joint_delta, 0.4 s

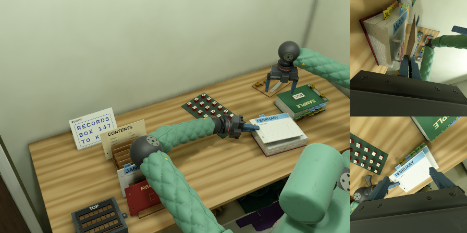R joints 113 88 -91 118 -79 108 80, 550 -572 258, 0 0 -100, -75 -66 0, 102. L joints 100 -5 -118 86 28 51 -33, 544 -430 108, -69 -72 -11, -10 -7 99, 5. Torso joints 540. Base. Camera -101 680 1388, 52 -49 -70, -68 -73 -1

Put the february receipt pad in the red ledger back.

R501499500500501501501500 L486475503484515492521496 B500500500
